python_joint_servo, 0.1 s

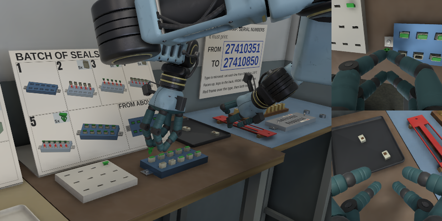R joints 22 64 -84 140 -16 -102 -152, 324 -286 88, 61 -45 -64, -60 -80 0, 37, tips 19 -26 111, 19 27 111, -19 17 131, -19 -17 131. L joints 70 15 -96 96 -116 93 -22, 400 30 83, 7 21 -98, -28 -94 -22, 0, tips 18 7 131, 19 -8 132, -19 -6 130, -19 6 131. Torso joints 783. Base. Camera 2 727 394, 46 -84 -27, -86 -50 8
right.servo_j([0.388, 1.123, -1.471, 2.436, -0.281, -1.783, -2.660])
right.gripper.move(0.037)
right.move_thumb(0.019, -0.026, 0.111)
right.move_index(0.019, 0.027, 0.111)
right.move_middle(-0.019, 0.017, 0.131)
right.move_ring(-0.019, -0.017, 0.131)
left.servo_j([1.222, 0.262, -1.678, 1.678, -2.020, 1.616, -0.391])
left.gripper.move(0.000)
left.move_thumb(0.018, 0.007, 0.131)
left.move_index(0.019, -0.008, 0.132)
left.move_middle(-0.019, -0.006, 0.130)
left.move_ring(-0.019, 0.006, 0.131)
torso.move(0.783)
base.move(0.000, 0.000, 0.000)

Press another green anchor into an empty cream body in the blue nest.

right.servo_j([0.388, 1.122, -1.471, 2.436, -0.280, -1.784, -2.661])
right.gripper.move(0.036)
right.move_index(0.019, 0.026, 0.110)
right.move_middle(-0.019, 0.016, 0.130)
left.servo_j([1.157, 0.287, -1.629, 1.753, -2.007, 1.496, -0.359])
left.move_thumb(0.018, -0.001, 0.127)
left.move_index(0.019, 0.006, 0.125)
left.move_middle(-0.019, 0.006, 0.125)
left.move_ring(-0.019, -0.006, 0.125)
